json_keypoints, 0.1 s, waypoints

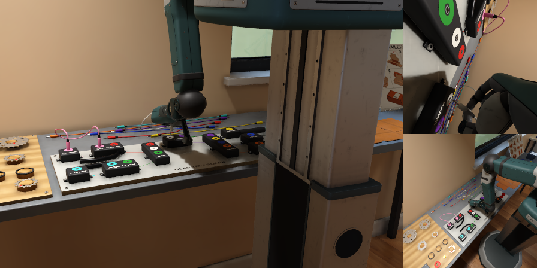R 61 -485 72, -53 -69 -50, 78 -62 3, 0, tips 18 36 107, 19 54 108, 7 45 63. Base. Camera 401 660 426, -34 -89 -31, -94 35 2
{"arm": {"points": [123.7, -402.2, 132.6, 52.7, -478.3, 72.1, 68.4, -490.8, 72.6], "thumb": [18.3, 35.6, 106.6], "index": [18.7, 54.4, 108.4], "middle": [6.5, 45.1, 62.6]}, "base": [0.0, 0.0, 0.000]}

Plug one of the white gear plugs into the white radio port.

{"arm": {"points": [123.8, -402.2, 132.5, 52.7, -478.2, 72.0, 68.5, -490.8, 72.6], "thumb": [19.5, 41.2, 104.1], "index": [20.3, 49.2, 105.4], "middle": [6.5, 44.5, 63.3]}, "base": [0.1, 0.0, 0.000]}
